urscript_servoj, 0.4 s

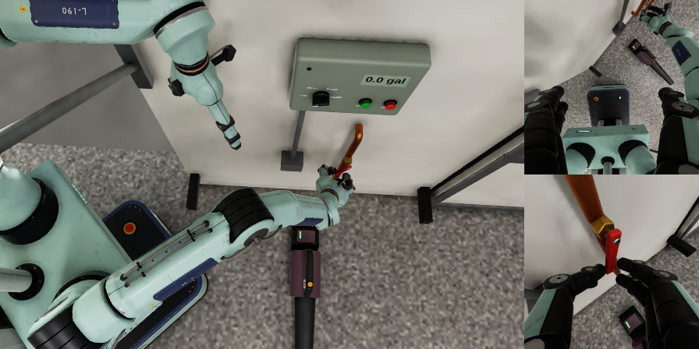R joints 2 76 -30 71 103 35 -31, 848 -290 526, 66 25 -71, 13 -97 -23, 17, tips 0 -21 177, 15 18 178, -15 18 178. L joints -39 37 -1 70 -48 105 98, 545 -60 1030, 0 0 -100, 0 -100 0, 152, tips 0 92 177, 15 -91 178, -15 -91 178. Torso joints 343. Camera 373 -430 1746, 22 24 -94, 75 -66 0
servoj([0.0417, 1.3221, -0.5243, 1.2421, 1.7914, 0.6098, -0.5345]) # right
rq_move(226) # right
set_thumb([0.000, -0.021, 0.177]) # right
set_index([0.015, 0.018, 0.178]) # right
set_middle([-0.015, 0.018, 0.178]) # right
servoj([-0.6885, 0.6376, -0.0181, 1.2131, -0.8366, 1.8270, 1.7132]) # left
rq_move(0) # left
set_thumb([0.000, 0.092, 0.177]) # left
set_index([0.015, -0.091, 0.178]) # left
set_middle([-0.015, -0.091, 0.178]) # left
set_torso([0.343])

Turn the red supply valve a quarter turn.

servoj([0.0506, 1.3654, -0.5658, 1.1464, 1.7140, 0.6241, -0.7213]) # right
rq_move(230) # right
set_thumb([0.000, -0.018, 0.176]) # right
set_index([0.015, 0.019, 0.178]) # right
set_middle([-0.015, 0.019, 0.178]) # right
servoj([-0.6883, 0.6382, -0.0182, 1.2123, -0.8367, 1.8278, 1.7125]) # left
